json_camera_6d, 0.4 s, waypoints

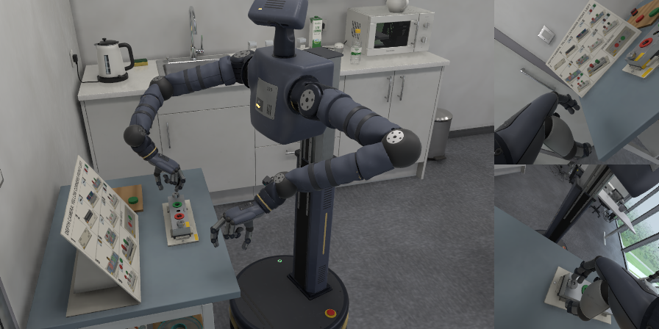R -274 78 1568, -5 91 41, 100 2 7, 38, tips 15 20 124, 24 74 126, 6 74 125, -10 41 66, -22 39 59. L -46 217 1233, -23 95 23, 95 17 24, 66, tips 15 -6 125, 24 -87 125, 7 -87 125, -10 -40 66, -21 -39 59. Base. Camera 897, -2 -88 -48
{"right": {"position": [-0.274, 0.078, 1.568], "rotation": [-0.060, -0.412, 0.909, 0.997, 0.016, 0.074], "gripper": 0.038, "thumb": [0.015, 0.020, 0.124], "index": [0.024, 0.074, 0.126], "middle": [0.006, 0.074, 0.125], "ring": [-0.010, 0.041, 0.066], "little": [-0.022, 0.039, 0.059]}, "left": {"position": [-0.046, 0.217, 1.233], "rotation": [-0.191, -0.273, 0.943, 0.954, 0.173, 0.243], "gripper": 0.066, "thumb": [0.015, -0.006, 0.125], "index": [0.024, -0.087, 0.125], "middle": [0.007, -0.087, 0.125], "ring": [-0.010, -0.040, 0.066], "little": [-0.021, -0.039, 0.059]}, "base": [0.000, 0.000, 0.000]}

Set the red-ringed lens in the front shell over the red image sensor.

{"right": {"position": [-0.348, 0.066, 1.593], "rotation": [0.364, -0.163, 0.917, 0.900, 0.316, -0.301], "gripper": 0.039, "thumb": [0.015, 0.020, 0.124], "index": [0.024, 0.073, 0.126], "middle": [0.006, 0.073, 0.125], "ring": [-0.010, 0.041, 0.066], "little": [-0.021, 0.039, 0.059]}, "left": {"position": [-0.046, 0.216, 1.234], "rotation": [-0.191, -0.271, 0.943, 0.954, 0.173, 0.243], "gripper": 0.066, "thumb": [0.015, -0.006, 0.125], "index": [0.024, -0.086, 0.125], "middle": [0.007, -0.087, 0.125], "ring": [-0.010, -0.040, 0.066], "little": [-0.021, -0.039, 0.059]}, "base": [0.000, 0.000, 0.000]}
